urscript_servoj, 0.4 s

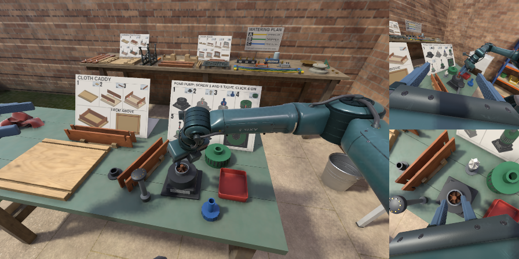R joints 89 30 -96 105 -113 71 58, 499 -50 940, 38 15 -91, 37 -93 0, 32. L joints 36 53 -3 82 -49 82 -60, 504 316 1142, 28 -96 -7, -96 -29 2, 110. Torso joints 395. Base. Camera 115 -16 1339, 80 -15 -59, -19 -98 0
servoj([1.5479, 0.5172, -1.6717, 1.8400, -1.9757, 1.2386, 1.0207]) # right
rq_move(180) # right
servoj([0.6205, 0.9182, -0.0558, 1.4253, -0.8519, 1.4311, -1.0495]) # left
rq_move(0) # left
set_torso([0.395])
set_base([0.000, 0.000, 0.0000])

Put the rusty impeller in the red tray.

servoj([1.4906, 0.4927, -1.6988, 1.7864, -2.0322, 1.1905, 1.0157]) # right
